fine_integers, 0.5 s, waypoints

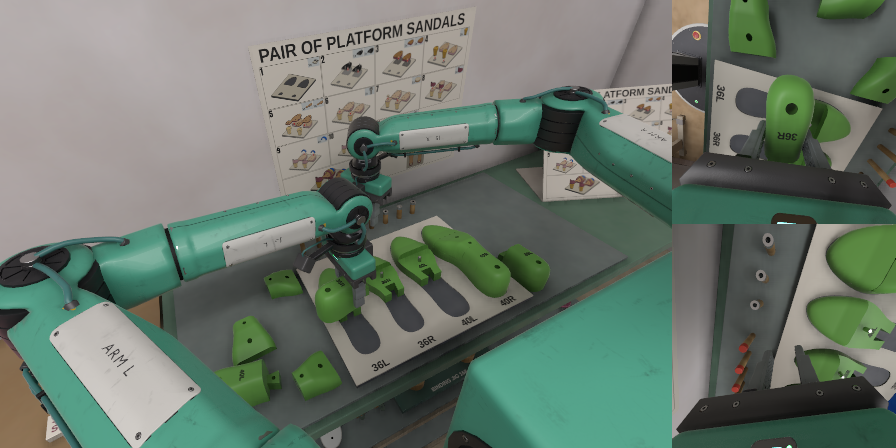R 660 -48 106, 0 0 -100, -89 -45 0, 32. L 481 88 97, 0 0 -100, 100 10 0, 48. Base. Camera 84 257 614, 73 -28 -62, -42 -90 -8
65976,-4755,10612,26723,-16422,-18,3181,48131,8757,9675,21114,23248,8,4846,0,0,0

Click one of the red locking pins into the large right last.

72288,-2563,10311,22983,-21376,48,3181,46772,2476,9748,8800,30168,-5,3841,-4,7,-1
